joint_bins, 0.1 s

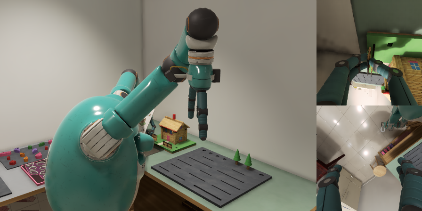R joints 143 16 84 86 49 115 3, 307 -437 525, 0 0 -100, 0 100 0, 126, tips 0 -75 146, 12 74 147, -12 74 147. L joints 58 107 -128 60 12 73 -49, 170 676 59, 26 -48 -84, 80 60 -9, 0, tips 0 7 145, 12 -9 147, -12 -10 146. Torso joints 474. Base. Camera 200 -1184 789, 1 96 -28, 100 -1 0

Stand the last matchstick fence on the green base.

128 128 128 128 128 128 128 255 128 128 128 128 128 128 128 128 128 127 127 128 126 130 129 128 0 128 128 128 128 128 128 128 128 128 128 128 128 128
